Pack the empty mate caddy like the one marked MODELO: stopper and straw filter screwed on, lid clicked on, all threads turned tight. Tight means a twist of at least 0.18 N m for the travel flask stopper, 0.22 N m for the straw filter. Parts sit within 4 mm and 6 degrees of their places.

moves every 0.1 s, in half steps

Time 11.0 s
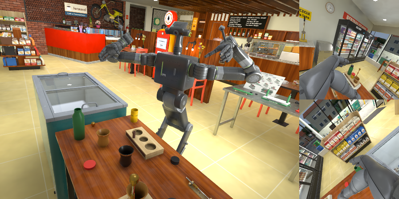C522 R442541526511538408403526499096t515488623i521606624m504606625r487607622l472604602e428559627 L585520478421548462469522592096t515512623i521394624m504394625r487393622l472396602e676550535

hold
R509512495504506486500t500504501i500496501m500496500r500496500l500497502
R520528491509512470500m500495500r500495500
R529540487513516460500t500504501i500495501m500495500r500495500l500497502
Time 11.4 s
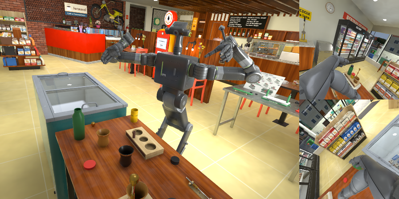C522 R445545525511540409408540506095t515492624i521602625m504602625r488602622l472602604e428559623 L585520478421548462469522592096t515512623i521394624m504394625r487393622l472396602e676550535

R535546485513518456500t500506500i500494500m500495500r500495500l500496502
R538548486515518453500t500505500m500495500r500495500 L497498499
R536550487515518453500t500509501i500497500m500498500l500497501e505488463
R536552488515522453500t500501500i500500499m500498500l500501500e502478479
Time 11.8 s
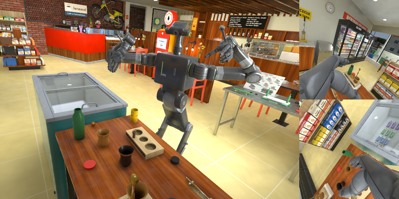C522 R453556522513545412429566523082t515500625i521596625m504598625r488597622l472597606e428559613 L585520477421548462469522592096t515512623i521394624m504394625r487393622l472396602e676550535

R537554490513526454500i500501500l500499500e503488476
R539560492513528456500i500501500e505502469
R540566494514532460500e504498473
R539568496514536464500l500501500
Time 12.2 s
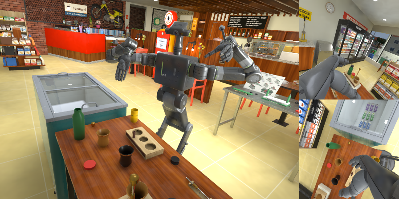C522 R462569521508550413460581543084t515498624i521597625m504597625r488597622l472597606e429557607 L585520478421548462469522592096t515512623i521394624m504394625r487393622l472396602e676550535

R538570501512540467500
R540578502512544471500
R539574504512546477500e508510466
R536572507512546477500e508502472
